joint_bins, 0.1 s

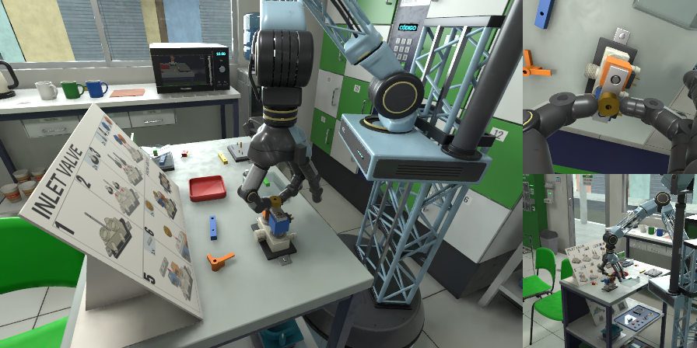R joints 8 44 73 120 -51 57 -125, 425 395 102, -1 0 -100, -78 -62 0, 22, tips 0 -25 158, 30 94 176, 0 20 160, -30 95 176. Torso joints 491. Camera 446 834 427, 2 -86 -50, -100 -4 2

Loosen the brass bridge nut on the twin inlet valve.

124 123 121 128 135 124 158 41 128 127 128 128 128 128 128 129 128 128 128 128 128
